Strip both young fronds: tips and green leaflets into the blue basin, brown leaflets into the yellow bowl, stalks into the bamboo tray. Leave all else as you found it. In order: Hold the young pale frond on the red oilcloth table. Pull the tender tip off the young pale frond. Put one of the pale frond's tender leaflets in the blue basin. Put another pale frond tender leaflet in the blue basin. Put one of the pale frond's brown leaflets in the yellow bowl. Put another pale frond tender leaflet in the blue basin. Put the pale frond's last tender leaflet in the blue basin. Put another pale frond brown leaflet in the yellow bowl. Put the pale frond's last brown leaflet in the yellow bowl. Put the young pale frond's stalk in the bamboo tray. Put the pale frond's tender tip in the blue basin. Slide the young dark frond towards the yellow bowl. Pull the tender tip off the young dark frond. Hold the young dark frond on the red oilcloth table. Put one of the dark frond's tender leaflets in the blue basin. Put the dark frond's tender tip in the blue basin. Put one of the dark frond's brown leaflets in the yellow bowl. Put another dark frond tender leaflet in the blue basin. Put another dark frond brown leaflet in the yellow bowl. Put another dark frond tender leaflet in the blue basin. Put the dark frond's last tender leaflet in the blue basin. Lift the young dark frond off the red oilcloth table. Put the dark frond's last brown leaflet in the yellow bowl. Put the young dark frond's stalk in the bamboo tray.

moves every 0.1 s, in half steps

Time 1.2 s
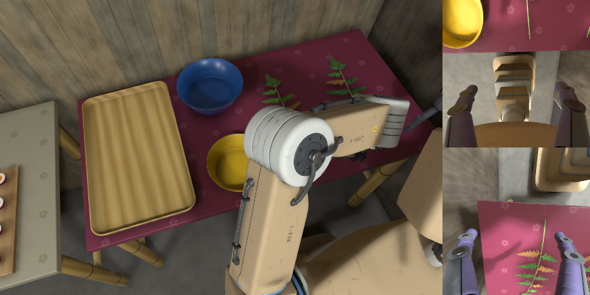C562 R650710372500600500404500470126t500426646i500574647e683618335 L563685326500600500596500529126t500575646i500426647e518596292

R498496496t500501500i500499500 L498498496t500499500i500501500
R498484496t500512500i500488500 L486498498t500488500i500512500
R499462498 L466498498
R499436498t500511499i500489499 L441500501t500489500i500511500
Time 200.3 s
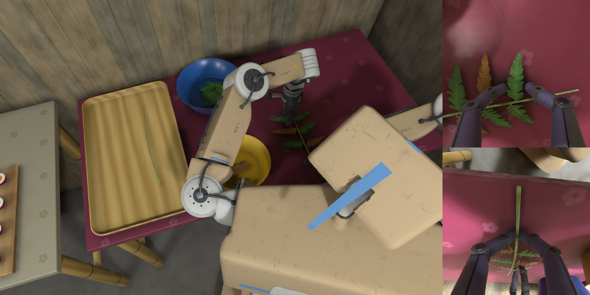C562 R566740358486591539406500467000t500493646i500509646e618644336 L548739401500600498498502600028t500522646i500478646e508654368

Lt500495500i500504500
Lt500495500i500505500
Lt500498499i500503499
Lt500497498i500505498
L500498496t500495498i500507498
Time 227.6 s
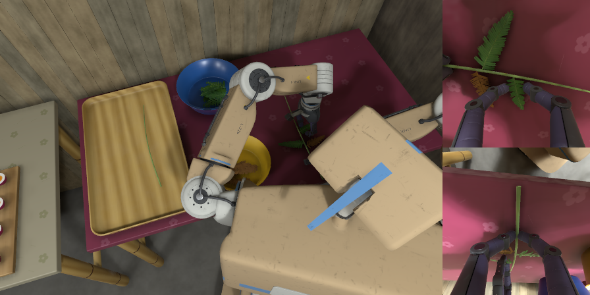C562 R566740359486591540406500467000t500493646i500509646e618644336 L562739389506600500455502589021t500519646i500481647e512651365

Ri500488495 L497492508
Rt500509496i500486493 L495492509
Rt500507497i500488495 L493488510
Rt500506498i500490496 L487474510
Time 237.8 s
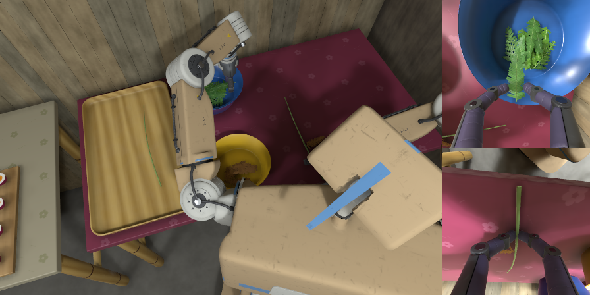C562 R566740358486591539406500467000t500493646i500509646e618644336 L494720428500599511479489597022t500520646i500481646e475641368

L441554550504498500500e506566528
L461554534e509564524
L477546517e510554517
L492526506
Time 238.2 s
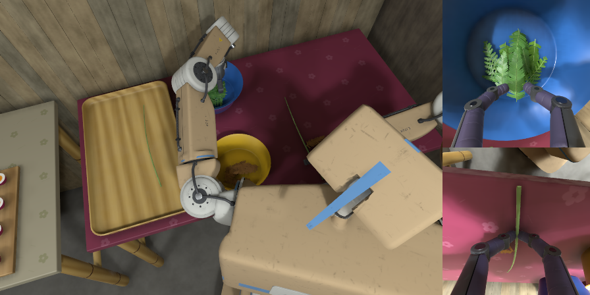C562 R566740358486591539406500467000t500493646i500509646e618644336 L486732435500599512479489597022t500520646i500481646e476652372

hold
hold
L502496495
Lt500495498i500508498
L502498495t500498499i500503499
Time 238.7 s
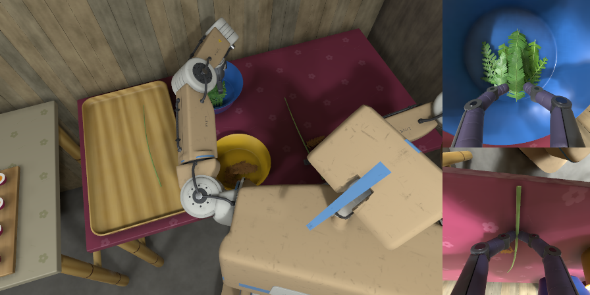C562 R566740358486591539406500467000t500493646i500509646e618644336 L486732435500599512479488597022t500520646i500481646e475654373

L502500495t500501500i500499500
Lt500503500i500497500
L502496495t500504500i500496500
L508478489
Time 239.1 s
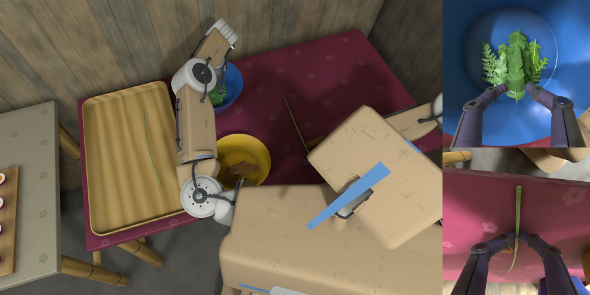C562 R566740358486591539406500467000t500493646i500509646e618644336 L486732435500599512479488597028t500523646i500478647e475654373

L518456483
L538440467
L555438452498498501500
L567446444e515456484
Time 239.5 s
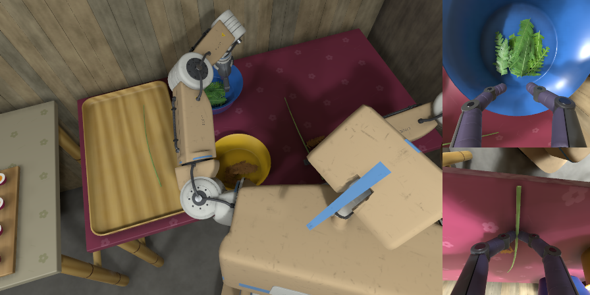C562 R566740358486591539406500467000t500493646i500509646e618644336 L494721430500599513478488597032t500525646i500476647e474646370

L578456439495496498500e521458484
L580470436495494498500e526466485
L584478434495494498500e530474488
L582484435494494496500e532478489
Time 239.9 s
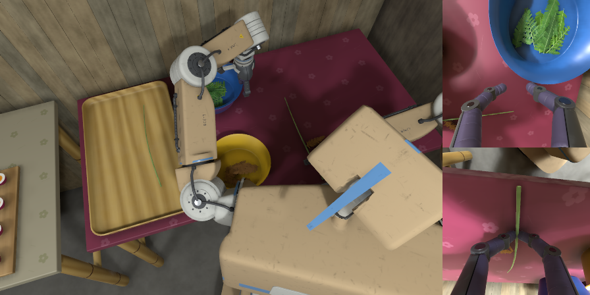C562 R566740358486591539406500467000t500493646i500509646e618644336 L511714417500599511475490596032t500525646i500476647e478637366

L584490434494494496500e536484492
L584496434494494496500e540492495
L586500433494494496500e546492494
L586504433494494496500e548496495
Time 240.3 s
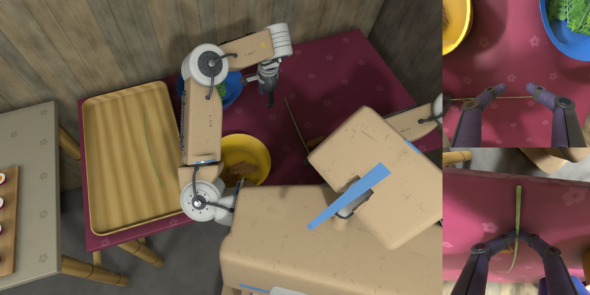C562 R566740358486591539406500467000t500493646i500509646e618644336 L529714403502600507470494595032t500525646i500476647e486633364

L583508437494494496500e550504499
L581514438494492496500
L581518438496492495500
L581524438496494497500
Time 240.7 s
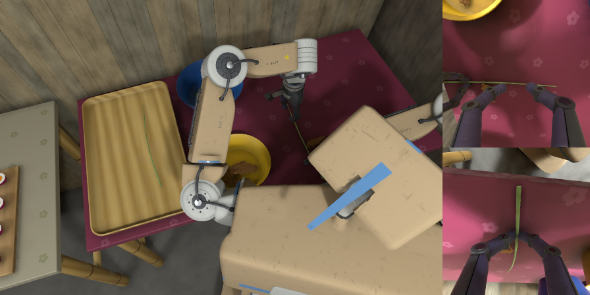C562 R566740358486591539406500467000t500493646i500509646e618644336 L548717389504600503464498593032t500525646i500476647e496635363

L578530439495494498500
L573540444494494496500
L566550447
L547562463499498498500
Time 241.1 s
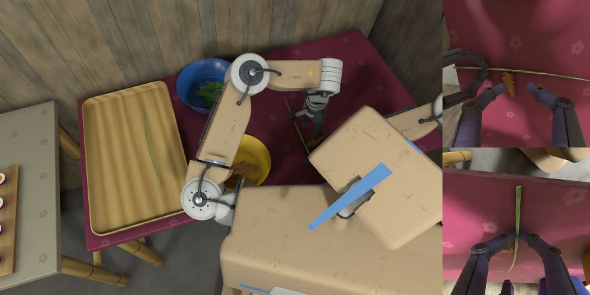C562 R566740358486591539406500467000t500493646i500509646e618644336 L564726377505600500461502592032t500525646i500476647e509642363

L526568479
L508558489
L500540496
L499518498
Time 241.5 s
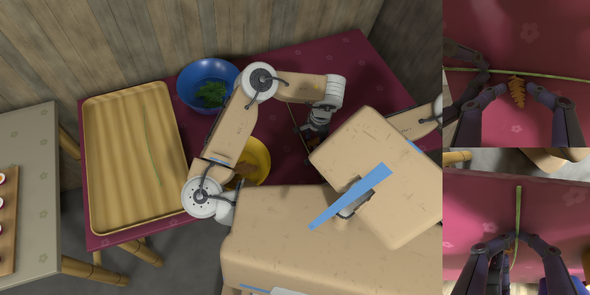C562 R566740358486591539406500467000t500493646i500509646e618644336 L567739374505600500460502592032t500525646i500476647e513650364

L499504498
hold
hold
L499496498t500495500i500505500
hold
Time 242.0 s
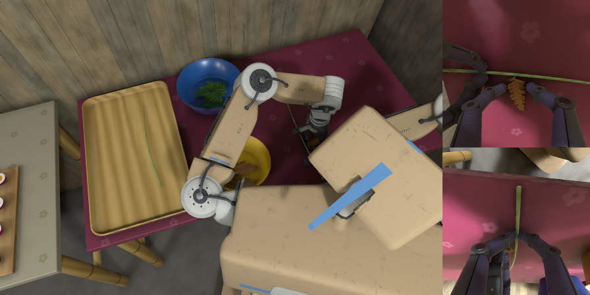C562 R566740358486591539406500467000t500493646i500509646e618644336 L567740374505600500460502592031t500524646i500477647e513651365

Lt500495500i500505500
Lt500500499i500505500
Lt500497499i500504499
Lt500496499i500505498
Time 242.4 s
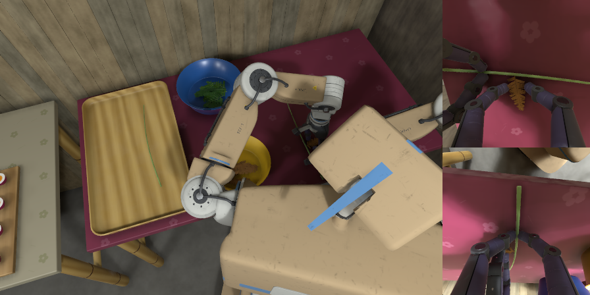C562 R566740358486591539406500467000t500493646i500509646e618644336 L567740374505600500460502592025t500522646i500480647e513651365

Lt500495499
Li500505498
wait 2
Lt500493498i500510497
Li500511497
hold
Lt500493498
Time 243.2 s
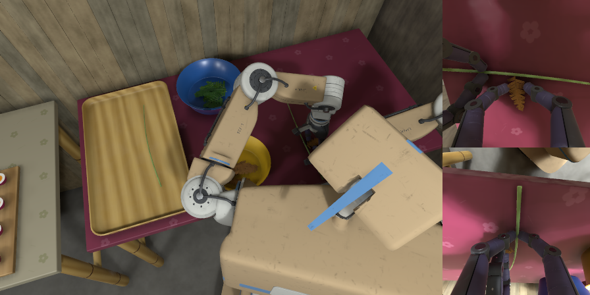C562 R566740358486591539406500467000t500493646i500509646e618644336 L567740374505600500460502592023t500520646i500481647e513651365

Li500511496
hold
hold
hold
L498498501
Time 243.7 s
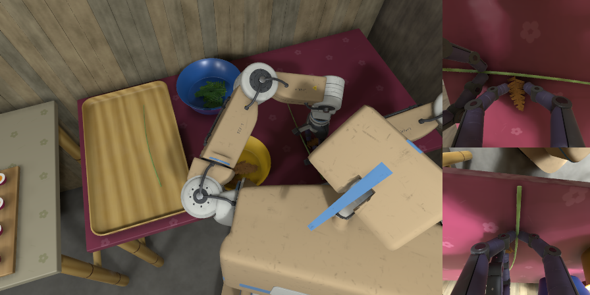C562 R566740358486591539406500467000t500493646i500509646e618644336 L567740374505600500460502592023t500520646i500481646e513651365

L499496503
L498496505
L499494507
L498494510
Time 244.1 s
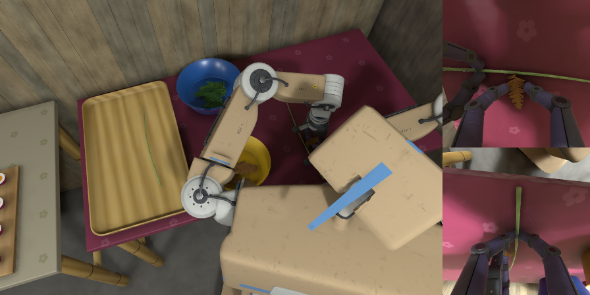C562 R566740358486591539406500467000t500493646i500509646e618644336 L567739376505600500460502592022t500520646i500481646e513651365

L498492510
L497488508
L489474501
L476458491e475466498
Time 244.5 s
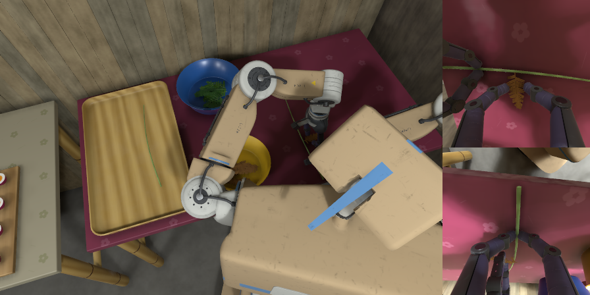C562 R566740358486591539406500467000t500493646i500509646e618644336 L566736377505600500460502592022t500520646i500481646e512649364

L453446480496500502500e456456501
L432440472491500504500e438458505
L419442468489500505500
L413450466488500508500e429458496
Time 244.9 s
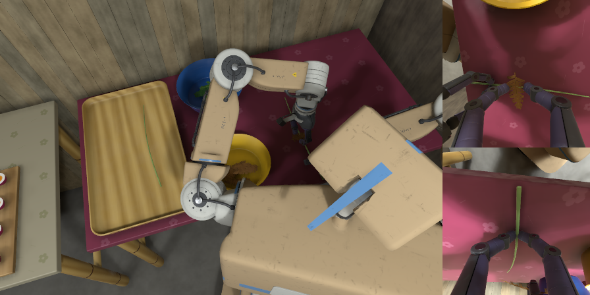C562 R566740358486591539406500467000t500493646i500509646e618644336 L551724372503600495460506592022t500520646i500481646e499639365

L408456464488500508500e428460492
L405462463488500508500e426472493
L403472462486500509500e426482493
L405480463486502509500e431478484
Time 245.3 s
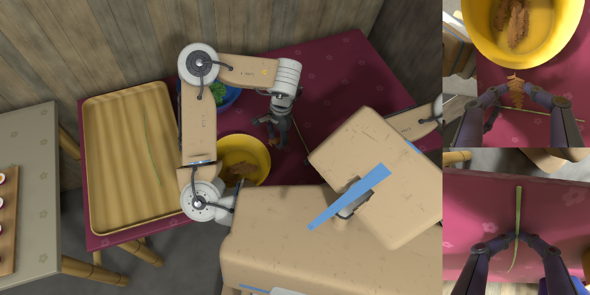C562 R566740358486591539406500467000t500493646i500509646e618644336 L530717364498599487460511591022t500520646i500481646e481632363

L405488463486502509500e430482482
L404498461488500508500
L405516463491500509500
L411536465491500509500
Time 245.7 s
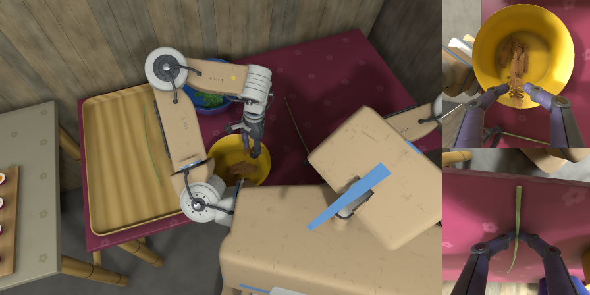C562 R566740358486591539406500467000t500493646i500509646e618644336 L509719356493598480460516590022t500520646i500481646e464631360

L424558469492500506500
L442570474
L465564481e480538514
L481552489
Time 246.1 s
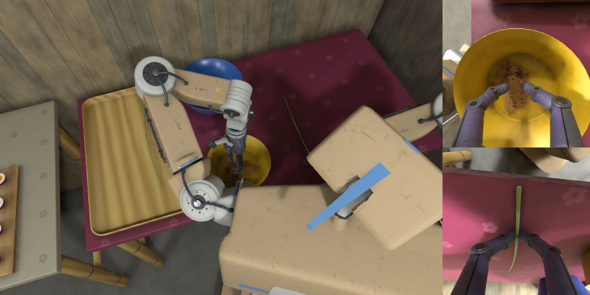C562 R566740358486591539406500467000t500493646i500509646e618644336 L498733352492597477459518590022t500520646i500481646e455640362

L495528494
hold
hold
hold
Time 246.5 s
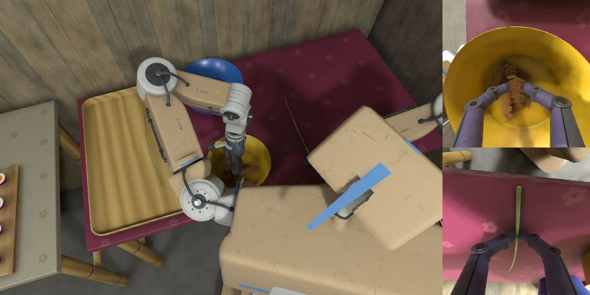C562 R566740358486591539406500467000t500493646i500509646e618644336 L497736351492597477459518590022t500520646i500481646e455643363

hold
hold
L502496499
hold
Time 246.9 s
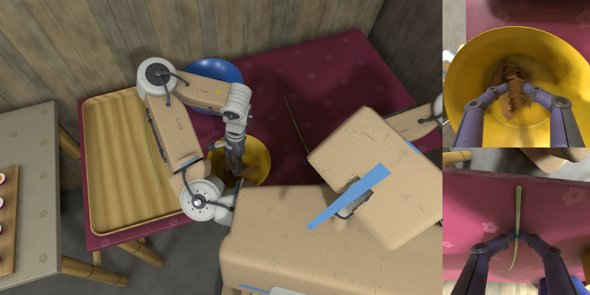C562 R566740358486591539406500467000t500493646i500509646e618644336 L497736352492597477459518590022t500520646i500481646e455643363

L504498498
hold
hold
R501480497500508500500 Lt500495498i500507498
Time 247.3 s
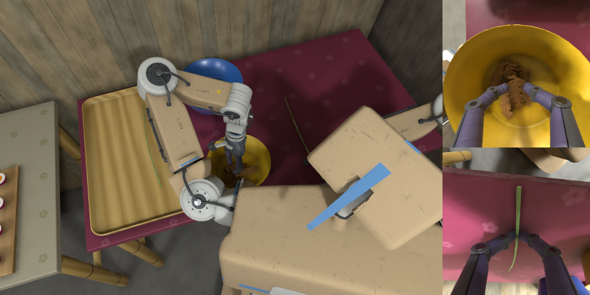C562 R566740358487591539405500468000t500493646i500509646e618644336 L498736352492597477459518590022t500520646i500481646e455643364

R501460497500514500500 L501498497t500498499i500503499
R499446498502518499500 L501500497t500501500i500499500
R503438501502522499500 L501496497t500503500i500497500
R509436509500526500500i500488495 L501474497t500505500i500495500
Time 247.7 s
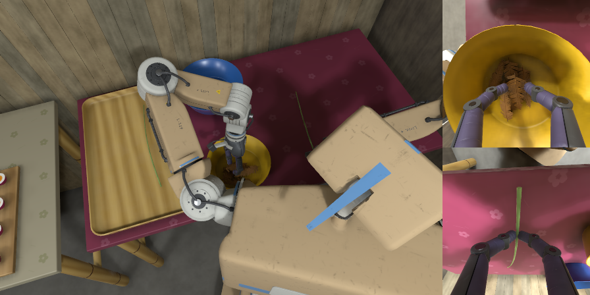C562 R566728359493591542402500483000t500493646i500509646e616637333 L498735352492597477459518590026t500522646i500479646e455643364

R516436519500530500500t500509496i500486493e502462477 L501450497t500506500i500494500
R524446533500530500500t500510495i500483492e504470480 L504424500t500504500
R529454544500530500500t500506497i500490495 L512408507
R538464553500530500500 L536418525i500499500
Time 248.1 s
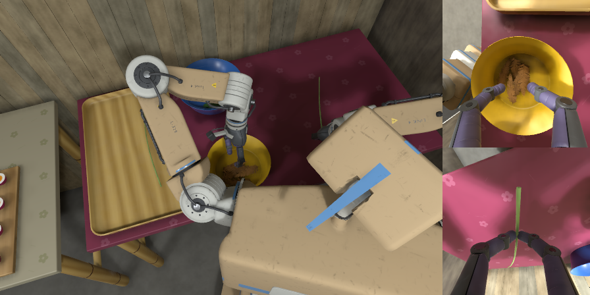C562 R572717368502591542400500506000t500492646i500509646e617630328 L500719353492597478460517590036t500527646i500474646e453634358

R543470559500528500500 L560440543e566454495
R544476561500528500500i500490496 L576464555e591458501
R543474559502528499500 L584476562e602476510
R533478546502522499500t500508497i500489495 L582484561e599494513
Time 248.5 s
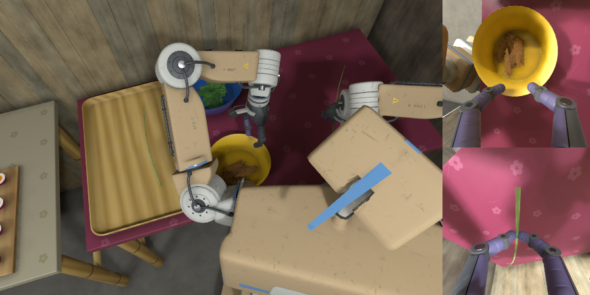C562 R581712381511591540403500526000t500492646i500509646e618630328 L516711366491597477459518590036t500527646i500474647e471626358

R524484533503516501500t500509496i500486494 L578486558e599500509
R514490516t500507497i500489495 L568488550
R506496504502502499500i500490496 L552492535
L526496517
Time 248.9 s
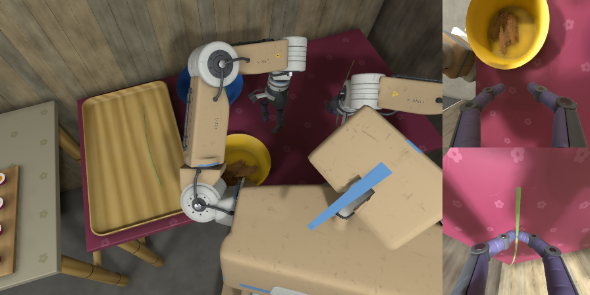C562 R584711385513591540405500531000t500493646i500509646e617630329 L529709376491597477459518590036t500527646i500474647e490626358

hold
L500498500
hold
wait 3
L498498496
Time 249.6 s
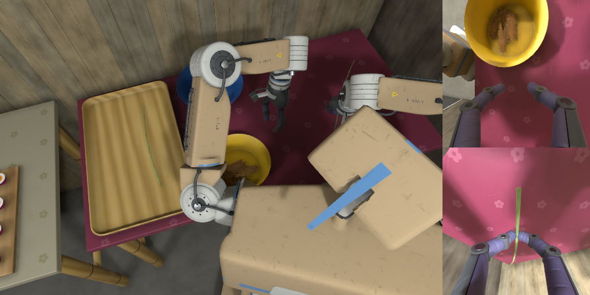C562 R584711385513591540405500531000t500493646i500509646e617630329 L529709376492597477460517590036t500527646i500474647e491627359

L497498495
hold
hold
hold
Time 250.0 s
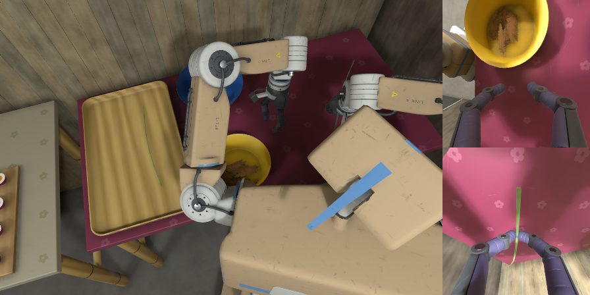C562 R584711384513591540405500531000t500493646i500509646e617630329 L529709376492597477459517590036t500527646i500474647e490626359

R501482497
R501468497e493480486
R501458497e489470476
R500452496e490474478
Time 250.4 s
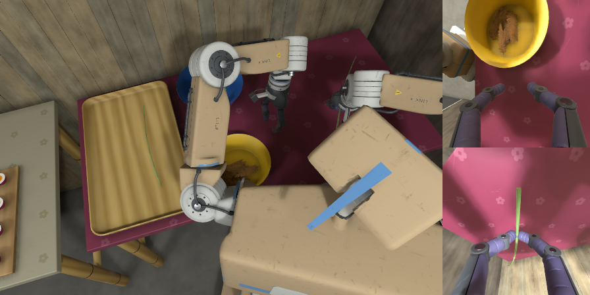C562 R584704384513591540405500531000t500493646i500509646e616626325 L529709376492597477460518590036t500527646i500474647e490627359

R501456497e493482486
R501464497
R501478497
hold
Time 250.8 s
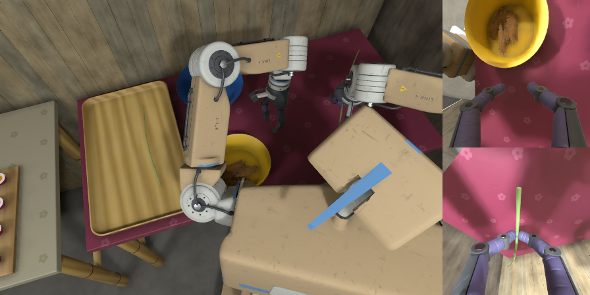C562 R584698384513591540405500531000t500493646i500509646e615622322 L529709376492597477459517590036t500527646i500474647e490626359

hold
hold
B499502503
B498507511
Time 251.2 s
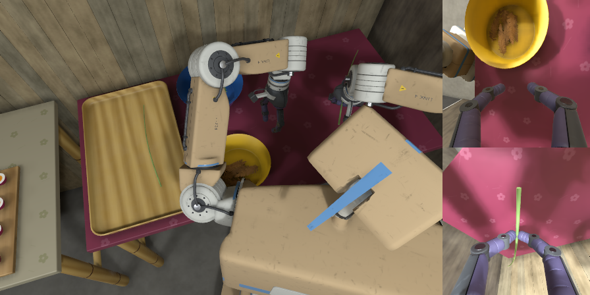C562 R583698384513591540405500530000t500493646i500509646e615622322 L528709376492597477459517589036t500527646i500474647e490626358

B495515522
B492523534
B489530545
B487536555
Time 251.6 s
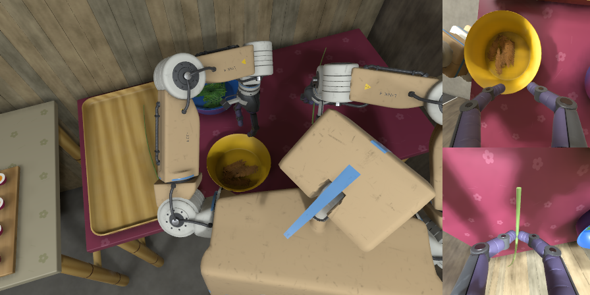C562 R558698386508591541402500519000t500493646i500509646e600622328 L504709371494597476449517584036t500527646i500474647e471626351

B485541563
R499498498 B483545569
B481548574
B481549576
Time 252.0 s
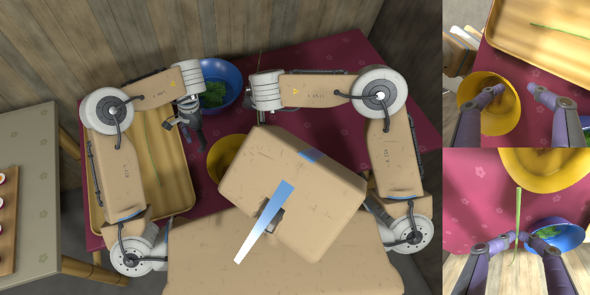C562 R513698382499591542400500498000t500493646i500509646e568622334 L464709356500597476432518571036t500527646i500474647e437626330

B481550576
B481549576
B482545570
B483544566
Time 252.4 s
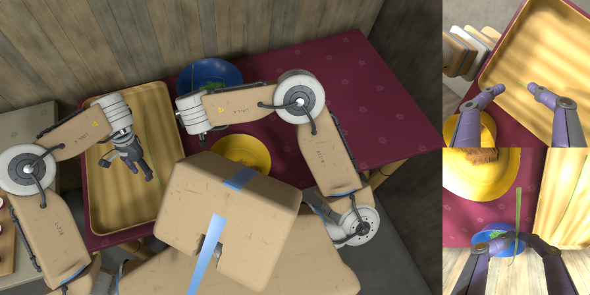C562 R468698368490591541403500476000t500493646i500509646e532622333 L426709332505597476418518554036t500527646i500474647e406626300

L504498498 B486539558
B488533550
B491525539
B493518528
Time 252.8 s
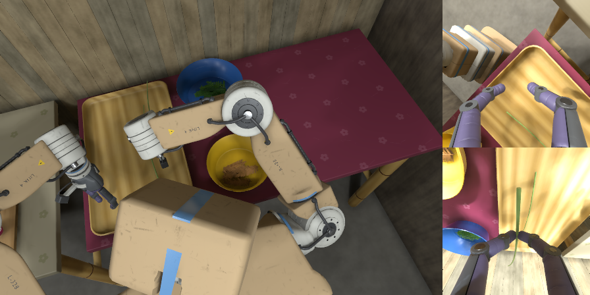C562 R442698354485591539407500463000t500493646i500509646e508623328 L405710313508597477411518542036t500527646i500474647e389627276

B496510514
hold
hold
hold
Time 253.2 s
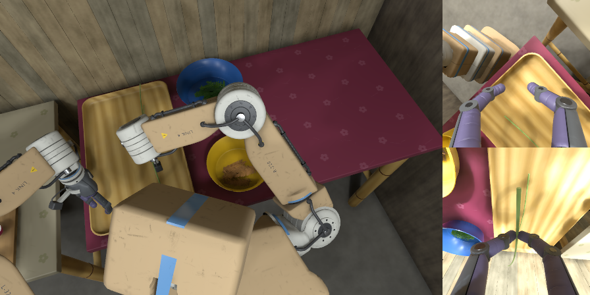C562 R439698353484591539408500461000t500493646i500509646e504623327 L404710310509597477410517541036t500527646i500474647e386627272

hold
hold
hold
hold
R504518498
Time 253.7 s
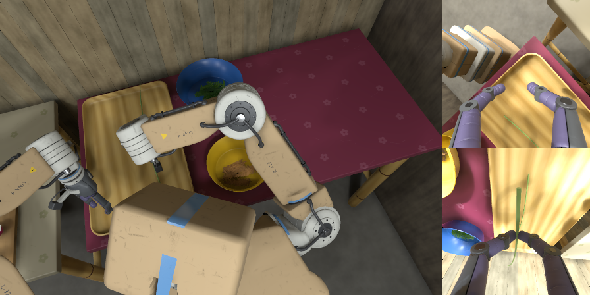C562 R439698352484591539408500461000t500493646i500509646e504623326 L403709310509597477411517541036t500527646i500474647e386627272

R504540500
R503560501
R503572501
R504578500500502500500
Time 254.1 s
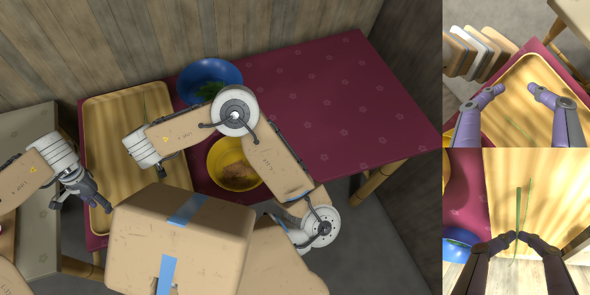C562 R439711353484591539408500461000t500493646i500509646e501629331 L403709310509597477411517541036t500527646i500474647e386627272

R504578500
R504572500t500508496i500487494e482540517
R504568500t500507497i500488495e482538513
R504558500t500509496i500486493
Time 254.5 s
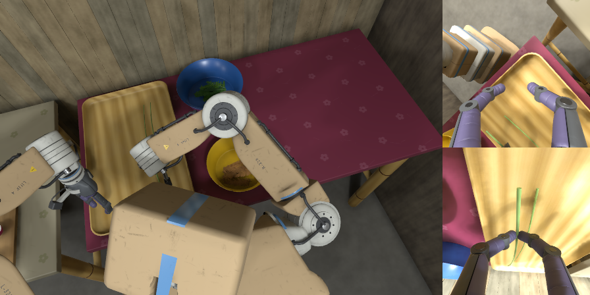C562 R440728353484591539407500462000t500493646i500509646e497638335 L403709310509597477411517541036t500527646i500474647e386626272

R504550498t500507497i500488495
R502540499t500506497i500490495
R502528499i500490496
R504514498
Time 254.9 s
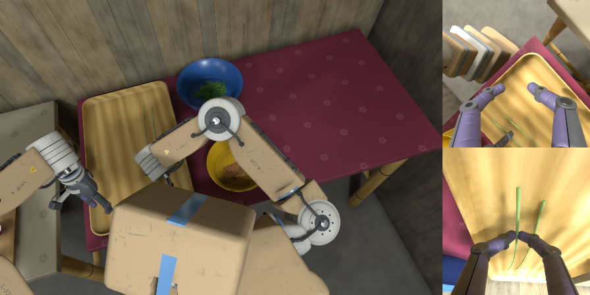C562 R440737353484591539407500462000t500492646i500509646e495644337 L403709310509597477411517541036t500527646i500474647e386626272

hold
R502498499
hold
Rt500505498i500492497
Rt500502499i500497499
R502496499t500499500i500501500
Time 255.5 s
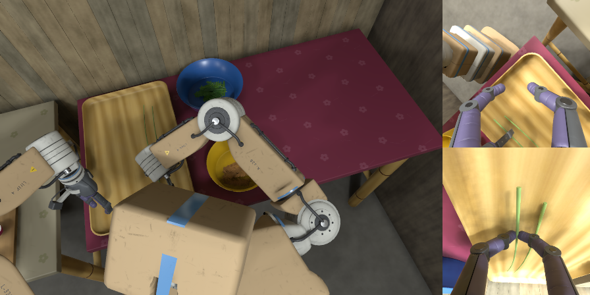C562 R440738353484591539408500462001t500492646i500509646e495644337 L403709310509597477411517541036t500527646i500474647e386626272

R502494499t500497500i500503500
R502490499t500495500i500505500
R501478497t500490500i500509500
R501460497t500492500i500506500
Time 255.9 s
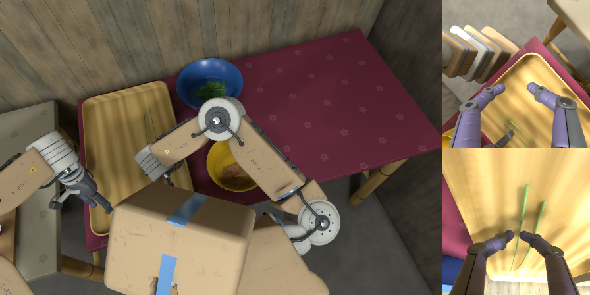C562 R440736353484591539408500462011t500487646i500514646e495643337 L403710310509597477411518541036t500527646i500474647e386626272

R502436499
R504420498e519452484
R504412489
R508416479
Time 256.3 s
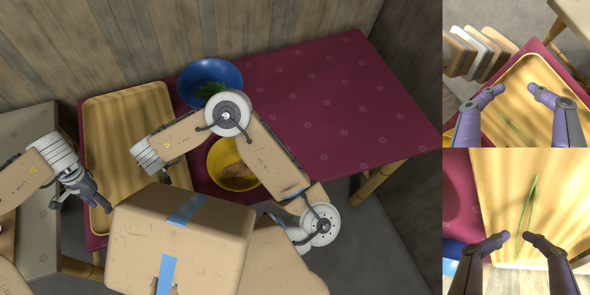C562 R440721353484591539408500462020t500481646i500518646e499633334 L403709310509597477411518541036t500527646i500474647e386626272

R515428456
R519448438
R519468442
R514484458
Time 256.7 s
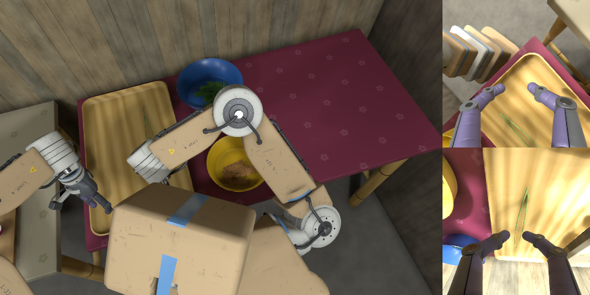C562 R444709342484591539408500462020t500481646i500518646e503625329 L403709310509597477411518541036t500527646i500474647e386626272

R509494476
hold
hold
hold
